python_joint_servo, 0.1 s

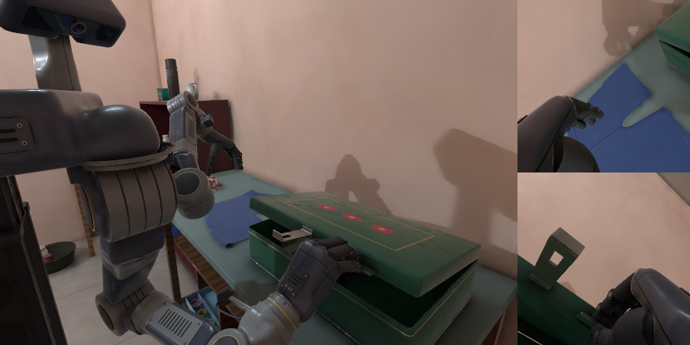R joints 84 -24 -13 120 107 -72 -91, 374 -338 171, 97 0 -24, 24 0 97, 0, tips 16 37 124, 22 51 125, 3 52 125, -12 52 121, -28 49 109. L joints -56 76 53 122 -64 -107 -48, 426 170 214, 0 0 -100, -100 -1 0, 96, tips 15 12 123, 21 -106 124, 4 -106 125, -13 -107 122, -28 -104 102. Torso joints 481. Base. Camera 25 -599 450, 55 79 -28, 81 -58 -3
right.servo_j([1.467, -0.427, -0.223, 2.103, 1.872, -1.255, -1.585])
right.gripper.move(0.000)
right.move_thumb(0.016, 0.037, 0.124)
right.move_index(0.022, 0.051, 0.125)
right.move_middle(0.003, 0.052, 0.125)
right.move_ring(-0.012, 0.052, 0.121)
right.move_little(-0.028, 0.049, 0.109)
left.servo_j([-0.977, 1.330, 0.926, 2.136, -1.113, -1.865, -0.830])
left.gripper.move(0.096)
left.move_thumb(0.015, 0.012, 0.123)
left.move_index(0.021, -0.106, 0.124)
left.move_middle(0.004, -0.106, 0.125)
left.move_ring(-0.013, -0.107, 0.122)
left.move_little(-0.028, -0.104, 0.102)
torso.move(0.481)
base.move(0.000, 0.000, 0.000)

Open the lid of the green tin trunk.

right.servo_j([1.413, -0.334, -0.245, 2.253, 1.676, -1.137, -1.313])
right.move_thumb(0.017, 0.053, 0.118)
right.move_index(0.020, 0.044, 0.122)
right.move_middle(0.004, 0.048, 0.123)
right.move_ring(-0.012, 0.051, 0.120)
left.servo_j([-0.977, 1.328, 0.927, 2.135, -1.112, -1.864, -0.829])
